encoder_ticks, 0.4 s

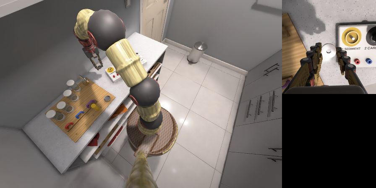R joints 15 16 25 79 0 59 4, 635 -156 157, 0 1 -100, -32 -95 -1, 33. Torso joints 174. Base. Camera 13 137 795, 25 -38 -89, -83 -55 0
2216,2231,2335,2946,2054,2724,2088,33,174,0,0,2048

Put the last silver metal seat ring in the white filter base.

2294,2262,2357,2944,2049,2671,2012,28,174,0,0,2048
